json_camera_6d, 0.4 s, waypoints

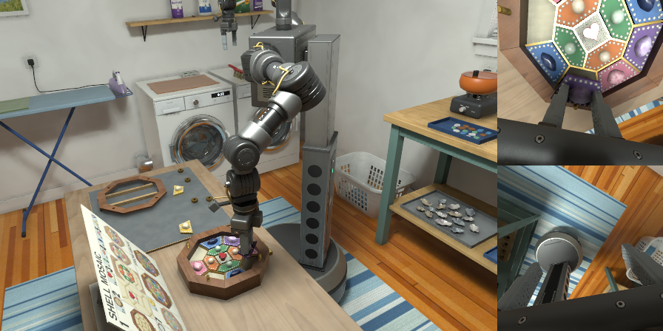R -99 -639 1924, 5 89 46, 37 -44 82, 110. L -4 224 1025, 5 89 46, 29 -45 84, 31. Base. Camera 763, -5 -89 -46
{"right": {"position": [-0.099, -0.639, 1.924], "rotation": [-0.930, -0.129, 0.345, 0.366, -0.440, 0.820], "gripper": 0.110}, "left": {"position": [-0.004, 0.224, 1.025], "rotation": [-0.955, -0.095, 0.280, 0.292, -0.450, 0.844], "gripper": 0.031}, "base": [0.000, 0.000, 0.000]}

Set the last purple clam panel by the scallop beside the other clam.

{"right": {"position": [-0.099, -0.639, 1.924], "rotation": [-0.930, -0.129, 0.345, 0.366, -0.440, 0.820], "gripper": 0.110}, "left": {"position": [-0.002, 0.245, 1.036], "rotation": [-0.955, -0.087, 0.284, 0.292, -0.446, 0.846], "gripper": 0.000}, "base": [0.000, 0.000, 0.000]}
